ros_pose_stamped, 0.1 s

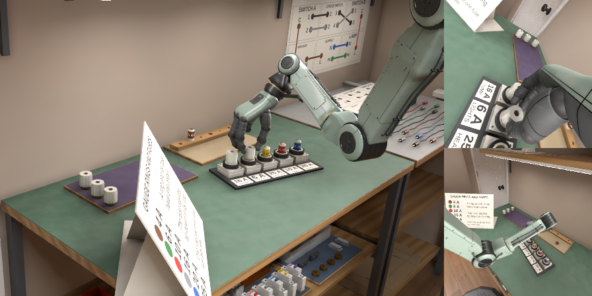R 560 -134 86, 0 0 -100, 59 80 0, 31, tips 19 31 148, 31 81 150, 8 81 150, -13 48 80. Base. Camera -130 1282 723, 45 -81 -38, -86 -51 8
pose: {position: {x: 0.5603, y: -0.1343, z: 0.0859}, orientation: {x: -0.312, y: -0.950, z: 0.000, w: 0.000}}
gripper: {position: 0.0308}
thumb: {thumb_x: 0.0194, thumb_y: 0.0313, thumb_z: 0.1483}
index: {index_x: 0.0312, index_y: 0.0811, index_z: 0.1498}
middle: {middle_x: 0.0078, middle_y: 0.0813, middle_z: 0.1496}
ring: {ring_x: -0.0133, ring_y: 0.0480, ring_z: 0.0797}
base: {forward: 0.0000, left: 0.0000, turn_left: 0.000}

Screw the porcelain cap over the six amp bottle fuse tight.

pose: {position: {x: 0.5595, y: -0.1332, z: 0.0859}, orientation: {x: -0.316, y: -0.949, z: 0.000, w: 0.000}}
gripper: {position: 0.0280}
thumb: {thumb_x: 0.0193, thumb_y: 0.0302, thumb_z: 0.1489}
index: {index_x: 0.0312, index_y: 0.0768, index_z: 0.1498}
middle: {middle_x: 0.0078, middle_y: 0.0774, middle_z: 0.1496}
ring: {ring_x: -0.0133, ring_y: 0.0480, ring_z: 0.0798}
